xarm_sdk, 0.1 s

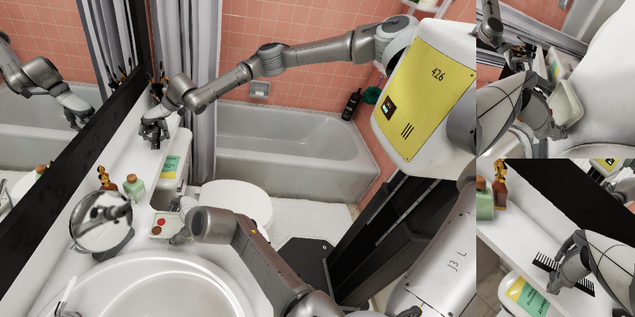R 810 -194 51, -2 4 -100, 98 20 -1, 13, tips 16 30 122, 18 71 124, 7 48 70, -11 46 62. L 662 142 21, 53 5 -85, -13 99 -3, 82, tips 11 -5 134, 26 -103 137, 7 -104 136, -11 -100 131. Camera 540 532 660, -5 -74 -67, -99 -4 11
right.set_servo_cartesian([810.2, -193.6, 50.9, -179.5, -2.5, 101.7])
right.set_gripper_position(110)
right.move_thumb(16.3, 29.8, 122.2)
right.move_index(18.4, 70.8, 123.8)
right.move_middle(6.7, 47.9, 69.7)
right.move_ring(-11.1, 45.6, 62.1)
left.set_servo_cartesian([661.6, 141.9, 20.5, -178.0, 31.9, -171.2])
left.set_gripper_position(673)
left.move_thumb(11.1, -5.2, 134.1)
left.move_index(26.0, -102.9, 136.6)
left.move_middle(7.5, -103.9, 135.8)
left.move_ring(-11.3, -100.1, 131.3)

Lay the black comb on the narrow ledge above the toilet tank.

right.set_servo_cartesian([832.1, -195.9, 29.4, -180.0, -2.1, 94.0])
right.set_gripper_position(0)
right.move_thumb(16.2, 34.8, 120.3)
right.move_index(18.9, 66.2, 122.3)
right.move_middle(6.8, 48.0, 69.7)
right.move_ring(-11.0, 44.8, 62.5)
left.set_servo_cartesian([661.6, 142.0, 20.8, -177.9, 31.8, -171.2])
left.set_gripper_position(550)
left.move_thumb(9.1, -38.7, 130.1)
left.move_index(24.9, -88.4, 137.6)
left.move_middle(6.5, -86.9, 134.8)
left.move_ring(-11.3, -99.9, 131.3)
